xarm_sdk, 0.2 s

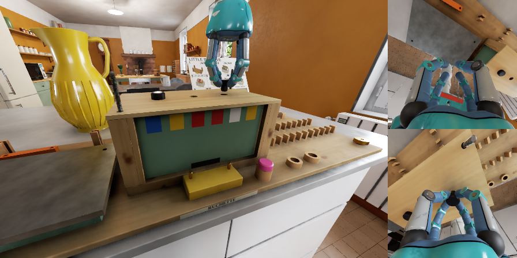R 443 -182 181, 1 0 -100, -96 -29 -1, 18, tips 0 -14 122, 16 0 122, 0 17 123, -15 0 123. L 408 167 260, 1 0 -100, 97 -22 1, 22, tips 0 18 123, 18 0 123, 0 -18 123, -18 0 123. Base. Head -17 24. Camera 165 -27 208, 87 -27 -41, -30 -96 0
right.set_servo_cartesian([443.5, -181.6, 181.2, -179.7, 0.0, -73.3])
right.set_gripper_position(120)
right.move_thumb(0.0, -14.3, 122.4)
right.move_index(15.9, 0.0, 122.3)
right.move_middle(0.0, 16.8, 122.8)
right.move_ring(-15.3, 0.0, 122.7)
left.set_servo_cartesian([408.4, 166.8, 259.9, 179.4, -0.3, 77.1])
left.set_gripper_position(150)
left.move_thumb(0.0, 17.6, 123.3)
left.move_index(18.2, 0.0, 123.2)
left.move_middle(0.0, -18.1, 123.4)
left.move_ring(-18.3, 0.0, 123.2)
base.move(0.0, 0.0, 0.0)
head.move(-17.2, 24.0)

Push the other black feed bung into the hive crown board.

right.set_servo_cartesian([444.5, -181.6, 174.8, -179.3, -0.3, -73.3])
right.set_gripper_position(19)
right.move_thumb(0.0, 18.7, 94.4)
right.move_index(-26.8, 0.0, 78.7)
right.move_middle(0.0, -28.0, 77.1)
right.move_ring(28.4, 0.0, 77.1)
left.set_servo_cartesian([408.4, 166.8, 259.9, 179.3, -0.3, 77.1])
left.move_thumb(0.0, 17.6, 123.4)
left.move_index(18.1, 0.0, 123.3)
left.move_middle(0.0, -18.0, 123.5)
left.move_ring(-18.9, 0.0, 123.9)
base.move(-0.1, 0.0, 0.0)
head.move(-17.1, 24.0)
